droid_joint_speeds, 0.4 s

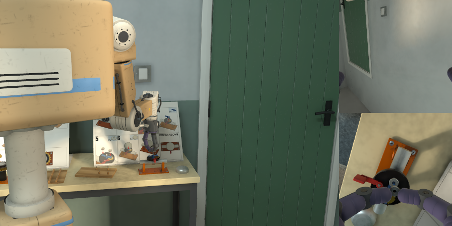R joints 11 8 52 88 -15 -101 -35, 269 -545 92, 1 0 -100, 100 -7 1, 6, tips 0 -12 130, 0 10 131. L joints 19 68 23 121 -52 42 0, 347 255 617, 32 -94 -7, 94 32 -4, 126, tips 0 75 146, 0 -74 147. Torso joints 707. Base. Camera -893 153 553, 81 -55 -21, -57 -82 1

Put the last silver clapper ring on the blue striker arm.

[0.00, 0.08, 0.12, -0.12, -0.02, 0.06, -0.10, 1.00, 0.000, 0.003, -0.002, 0.000, 0.000, 0.000, 0.00, 0.00, 0.00, 0.00, 0.00, 0.00, 0.00, 0.00, 0.000, 0.000, 0.000, 0.000, 0.000, 0.000, 0.000, 0.000, 0.000, 0.000]
